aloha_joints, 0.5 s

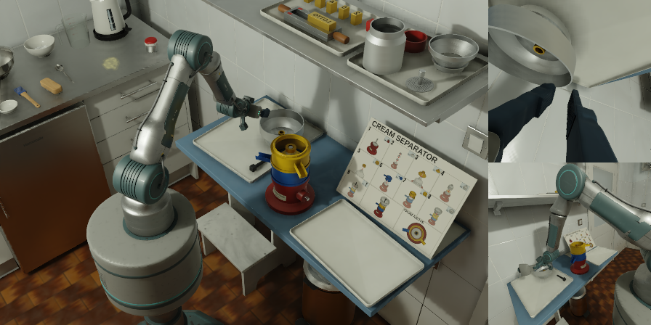R joints -32 43 112 3 -29 0, 623 371 136, 68 41 -60, -50 87 2, 26. Torso joints 268. Base. Camera -201 -1200 1449, 32 67 -67, 89 -46 -4
[-0.566, 0.754, 1.962, 0.045, -0.503, 0.003, 0.29, 0.268, 0.000, 0.000, 0.000]

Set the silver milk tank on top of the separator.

[-0.571, 0.781, 1.946, 0.041, -0.529, -0.028, 0.28, 0.268, 0.000, 0.000, 0.000]
